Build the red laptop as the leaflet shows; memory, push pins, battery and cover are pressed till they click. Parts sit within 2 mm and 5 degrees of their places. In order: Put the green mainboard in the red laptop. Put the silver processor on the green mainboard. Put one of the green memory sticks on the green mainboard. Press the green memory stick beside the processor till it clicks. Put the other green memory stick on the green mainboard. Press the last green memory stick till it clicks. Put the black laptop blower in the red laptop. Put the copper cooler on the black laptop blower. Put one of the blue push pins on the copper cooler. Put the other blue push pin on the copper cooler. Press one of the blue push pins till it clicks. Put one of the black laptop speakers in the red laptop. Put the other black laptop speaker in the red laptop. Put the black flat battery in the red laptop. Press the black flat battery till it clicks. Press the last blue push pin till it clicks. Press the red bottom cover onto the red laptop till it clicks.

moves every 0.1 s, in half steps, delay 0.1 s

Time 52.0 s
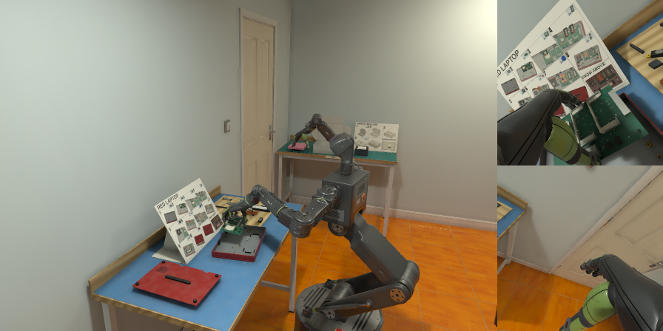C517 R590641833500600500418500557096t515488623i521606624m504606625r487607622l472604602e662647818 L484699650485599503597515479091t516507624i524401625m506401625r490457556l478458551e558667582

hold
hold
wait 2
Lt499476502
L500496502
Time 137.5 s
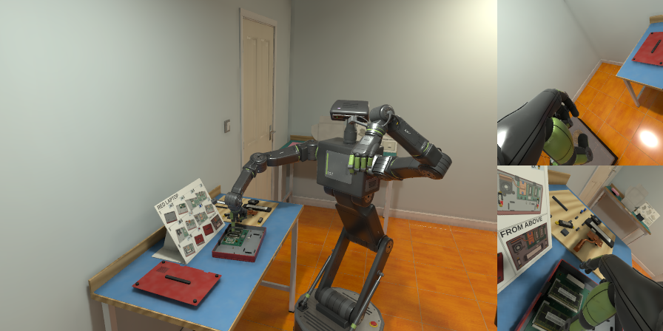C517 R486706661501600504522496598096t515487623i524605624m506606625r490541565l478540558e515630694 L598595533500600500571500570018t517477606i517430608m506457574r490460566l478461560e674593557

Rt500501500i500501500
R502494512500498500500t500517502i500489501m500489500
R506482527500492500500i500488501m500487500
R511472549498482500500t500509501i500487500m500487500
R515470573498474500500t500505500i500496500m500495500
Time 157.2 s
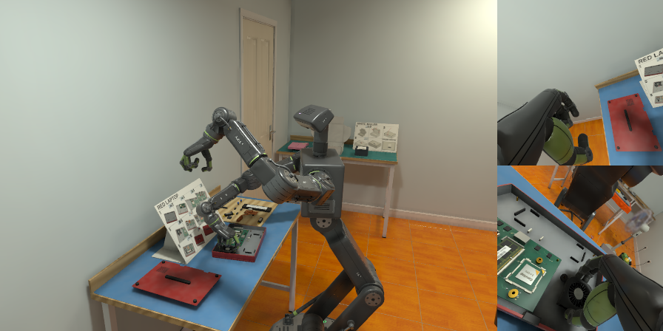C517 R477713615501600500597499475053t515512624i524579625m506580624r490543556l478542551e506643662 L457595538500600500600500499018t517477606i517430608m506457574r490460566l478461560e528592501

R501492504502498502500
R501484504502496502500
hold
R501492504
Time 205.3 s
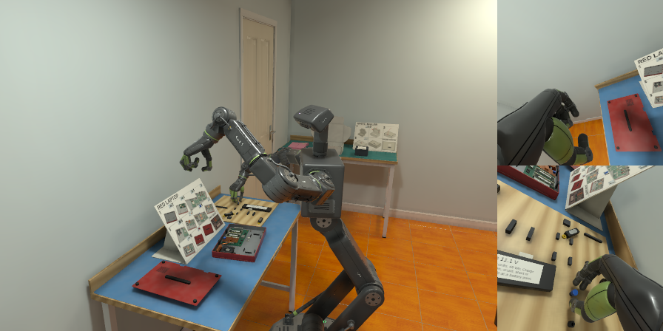C517 R483713758500600500433500425020t515529624i524564625m506564625r490540566l479540559e557636746 L457595539500600499600500499018t517477606i517430608m506457574r490460566l478461560e528593501

hold
hold
Rt500504500i500495500m500495500
hold
Rt500504500i500495500m500495500
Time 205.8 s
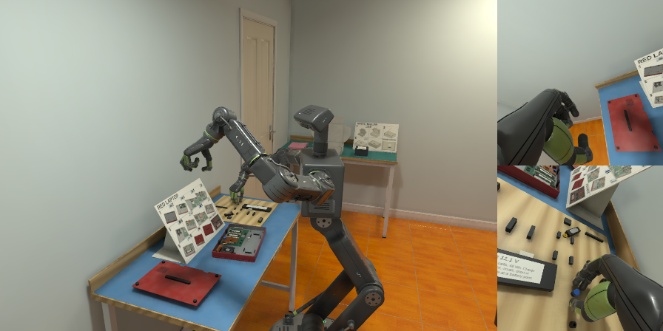C517 R483713758500600500433500425014t515532624i524561625m506561625r490540566l479540559e557636746 L457595539500600500600500499018t517477606i517430608m506457574r490460566l478461560e528593501

Rt500504500i500495500m500495500
Ri500495500m500495500
Rt500503500i500495500m500495500
Rt500499500i500494500m500494500
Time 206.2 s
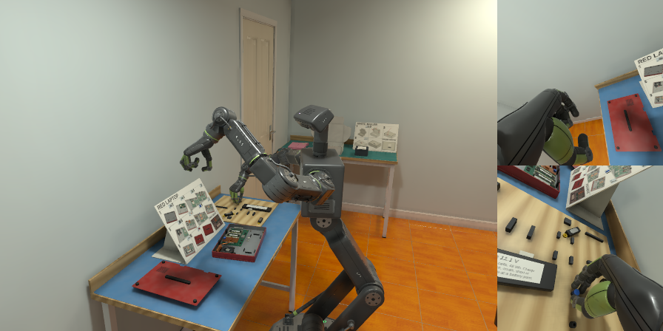C517 R483713758500600500433500425006t515535624i524556626m506556626r490540566l479540559e557636746 L457595539500600500600500499018t517477606i517430608m506457574r490460566l478461560e528593501

Rt500501499i499498499m500499499
Rt500506498i499497498m500498498r500500498l500500499
Rt501509498r500500497l500500497
Rm500498499
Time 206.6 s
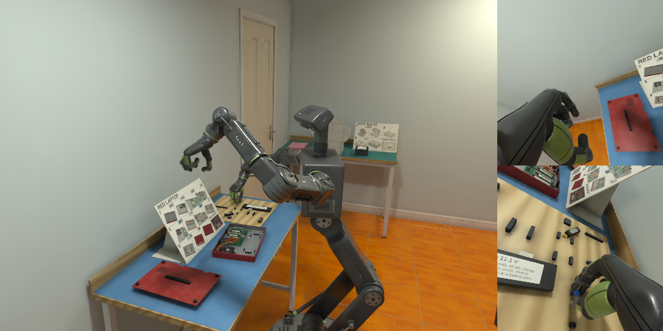C517 R483713758500600500433500425005t515535624i524555625m506555625r490540565l479540558e557636746 L457595539500600500600500499018t517477606i517430608m506457574r490460566l478461560e528593501

Rr500500497
Rt501506499i499496499m500497499r500500497l501501498
Rl501501498
Rr500500497l501501498
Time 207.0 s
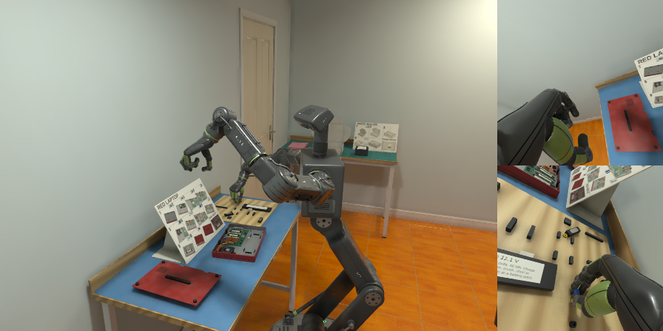C517 R483713758500600500433500426004t515536624i524555626m507555625r490540561l479540555e557636746 L457595539500600500600500499018t517477606i517430608m506457574r490460566l478461560e528593501

R502492498t500506498r500501497l500500498
R502484498
R502474500l500501498
R502464500
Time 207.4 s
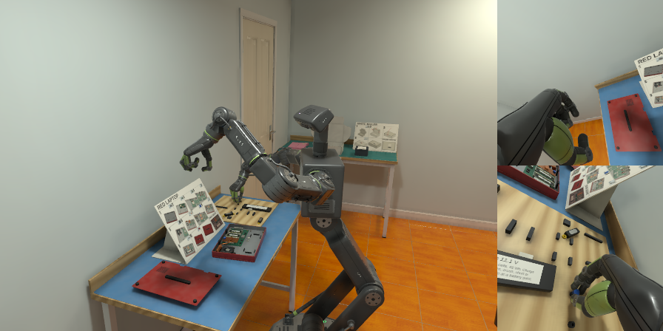C517 R483710758500600500433500426004t515536624i524555626m507555625r490541558l478541553e558634746 L457595539500600499600500499018t517477606i517430608m506457574r490460566l478461560e528593501

R502458488t501506498r500501499
R501452467500496500500
R501454441500492500500
R504462417500490500500
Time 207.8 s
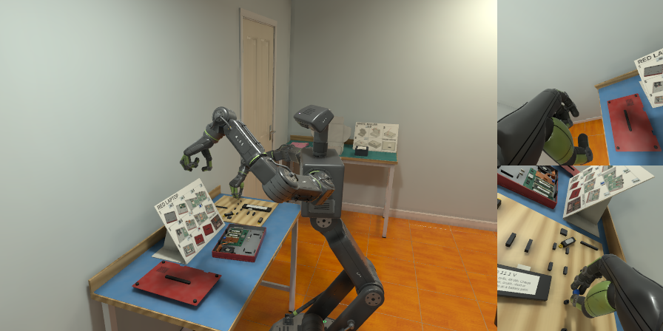C517 R483701751500600500436500424004t515536624i524555626m507555625r490541558l479542552e563629748 L457595539500600499600500499018t517477606i517430608m506457574r490460566l478461560e528593501

R505470400500488500500
R503476396500488500500
R502482394500488500500
R504486392498488500500e496490501
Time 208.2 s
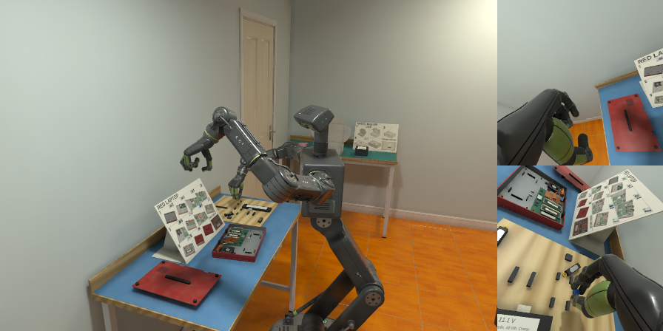C517 R484697733500600501441501419004t515536624i524555626m507555625r490542558l479542552e567627750 L457595539500600500600500499018t517477606i517430608m506457574r490460566l478461560e528593501

R504486392498488500500
R504488394500488500500
R506492394500486500500
R504494392498486500500
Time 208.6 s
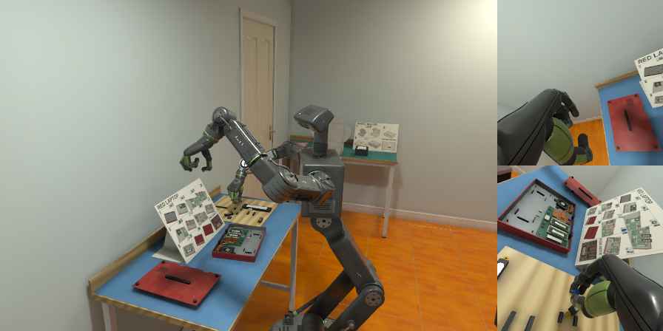C517 R485695707500600501450501413004t515536624i524555626m507555625r490542558l479542552e563626749 L457595539500600500600500499018t517477606i517430608m506457574r490460566l478461560e528593501

R504496392498488500500
R504496392500488500500
R504496394500488500500
R504498394498488502500
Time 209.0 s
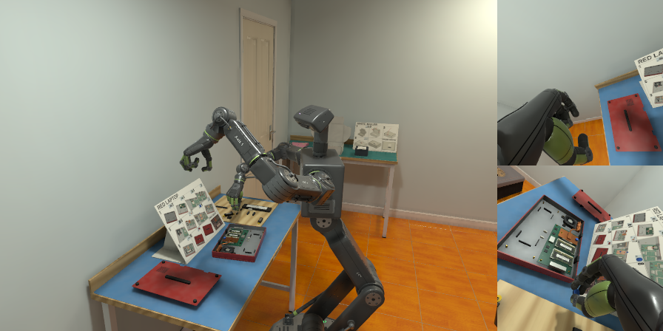C517 R485694687500600501458501409004t515536624i524555626m507555625r490542558l479542552e557627747 L457595539500600500600500499018t517477606i517430608m506457574r490460566l478461560e528593501

R504502394498486502500e439508473
R504504394500486500500e432508466
R504504394500488500500e429508460
R504506394500488500500
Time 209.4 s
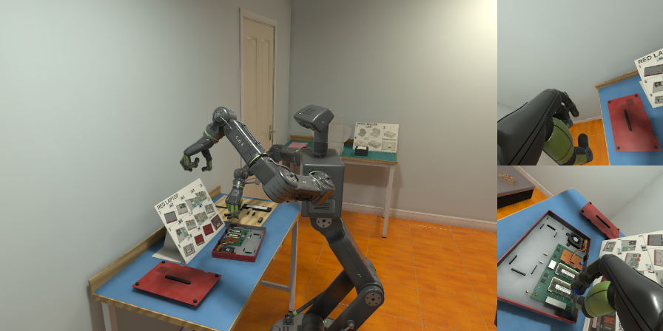C517 R486695664500600501467501406004t515536624i524555626m507555625r490542558l479542552e544629741 L457595539500600500600500499018t517477606i517430608m506457574r490460566l478461560e528593501

R505508398498488500500
R504510406498488500500
R504514420500490500500
R505514439500492502500
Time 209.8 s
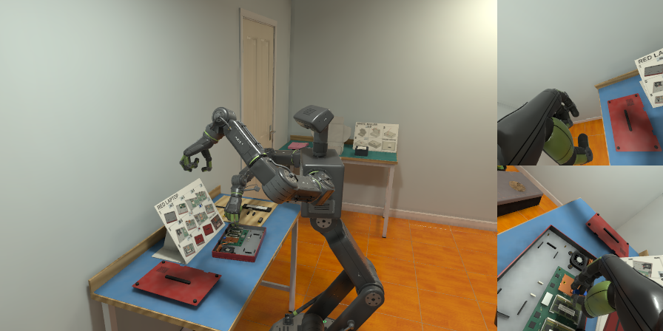C517 R486698641501600501476501403004t515536624i524555626m507555625r490542558l479542552e527633728 L457595538500600500600500499018t517477606i517430608m506457574r490460566l478461560e528593501

R505510463
R504504487
R502500500
hold
